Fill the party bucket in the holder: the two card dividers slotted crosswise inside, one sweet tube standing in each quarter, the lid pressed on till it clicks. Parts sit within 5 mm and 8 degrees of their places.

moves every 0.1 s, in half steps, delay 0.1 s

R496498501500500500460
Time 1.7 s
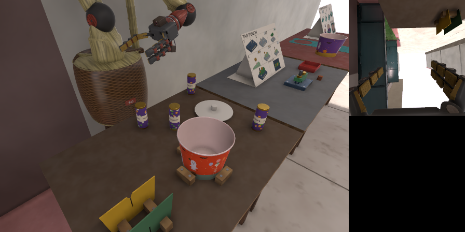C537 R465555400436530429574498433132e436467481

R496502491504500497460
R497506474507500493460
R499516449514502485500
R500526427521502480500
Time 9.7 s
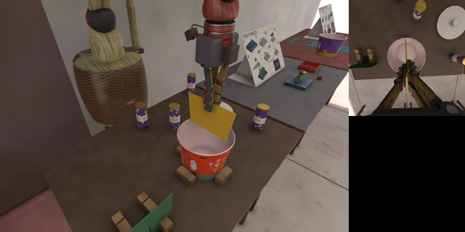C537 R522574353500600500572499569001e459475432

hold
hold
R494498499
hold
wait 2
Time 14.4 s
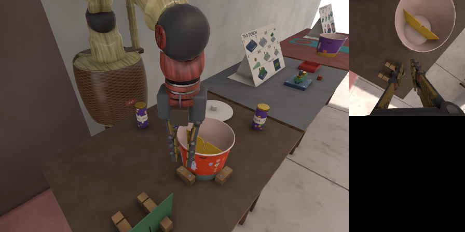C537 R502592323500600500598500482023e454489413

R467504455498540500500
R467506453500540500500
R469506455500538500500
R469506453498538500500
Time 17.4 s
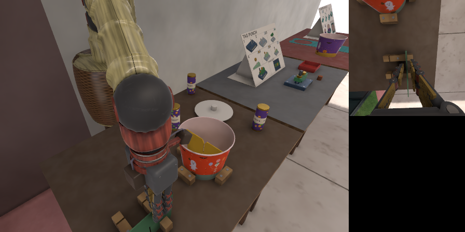C537 R488610302500600500569500428017e450513397

hold
hold
R499478504
R499456504
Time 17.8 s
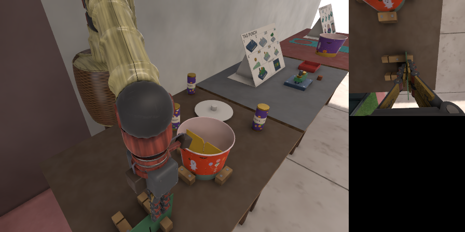C537 R488612302500600500569500428002e450515397

R501422504
R501400508
R507382515
R515382524
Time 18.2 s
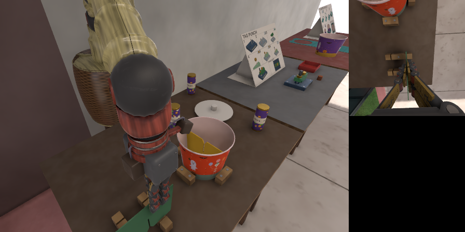C537 R488599302500600499569499428001e449507399

R526390540
R537404556
R549432578
R558462595
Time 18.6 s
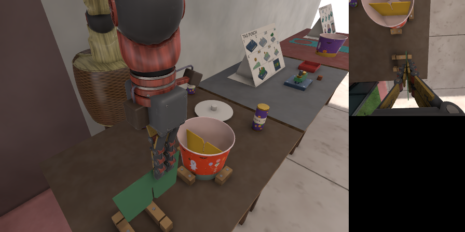C537 R493578309500600499569499428001e450493406

R566486602
R568494601
R566498602
R564498602
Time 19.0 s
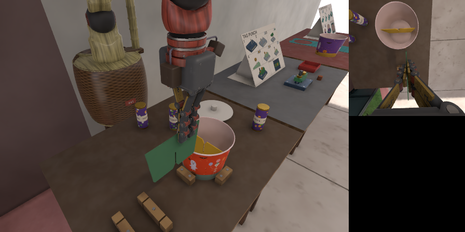C537 R506573328500600499569499428001e454482418

R564496602
R561496598
R555496585
R543498569
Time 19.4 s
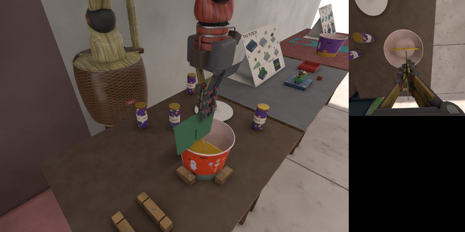C537 R519574348500600499569499428001e458475430

R529498547
R516498530
R507496513
Re502530500
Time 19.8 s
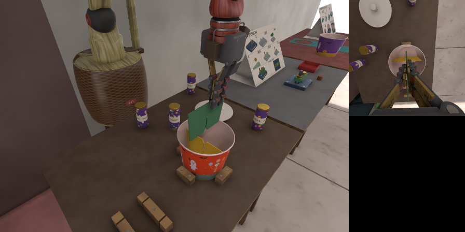C537 R527574359500600499569500428001e460473435

R496496501
hold
hold
hold
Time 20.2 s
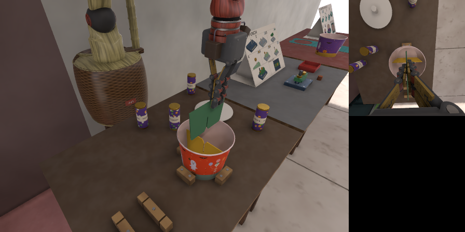C537 R527574359500600499569500428001e460474436

hold
R496496499
R495496497
hold
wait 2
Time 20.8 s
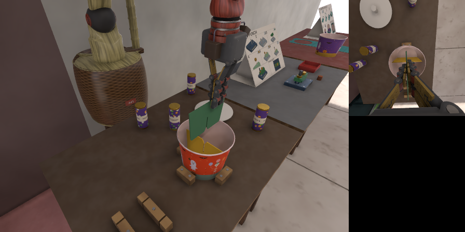C537 R527574359500600500569500428001e460475436

R496514503
R496536503500502500500
R494560503
R496568501500502498500
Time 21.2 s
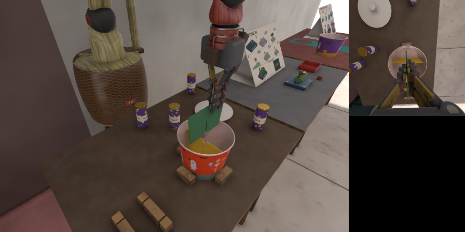C537 R527579359500600500569500427001e461476435

R496568501
R496562501
R496546503
R496532503
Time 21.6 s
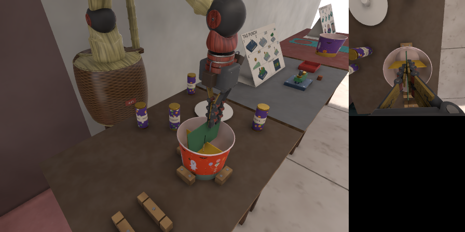C537 R527593359500600500568500427001e463481433

R498512500
hold
hold
hold
hold
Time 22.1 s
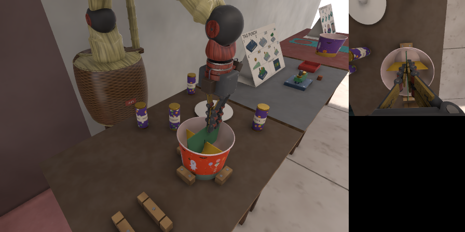C537 R527596359501600499568499427001e463483432

R496500501
R496504503
R496508503
R498508502
R498508500
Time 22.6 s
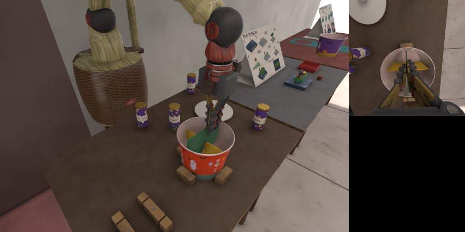C537 R527597359501600499568499427001e463483432

R498508500
R496508501
R496510501
R496510501
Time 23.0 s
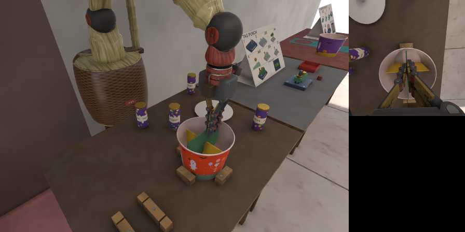C537 R527600359501600499568499427001e464484431

R496510501
R496508501
R496508501
R498508500
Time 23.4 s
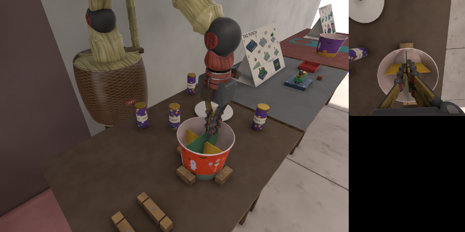C537 R527602359500600500568499427001e464485431

R498508500
R498508500
R498508500
R498508500
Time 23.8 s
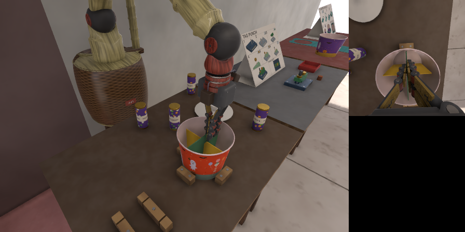C537 R527605359500600500568499427001e465487430

R496508501
R496508501
R496508501
R498508500
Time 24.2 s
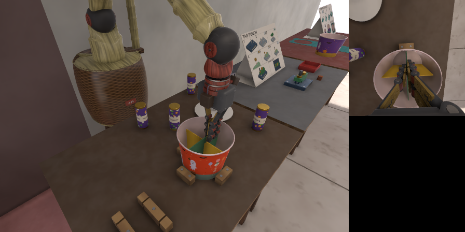C537 R527607359501600499568499427001e465488430

R498510500
R498510500
R496508501
R496504501
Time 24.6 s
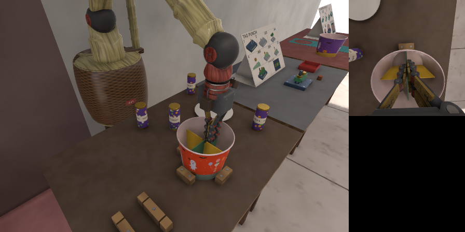C537 R527610359500600500568499427001e466489429

R496496501
hold
hold
hold
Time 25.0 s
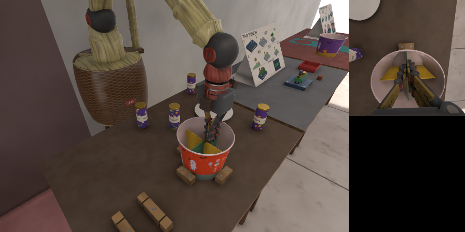C537 R527610359501600499568499427001e466489429

hold
hold
R498496500500500500514
hold
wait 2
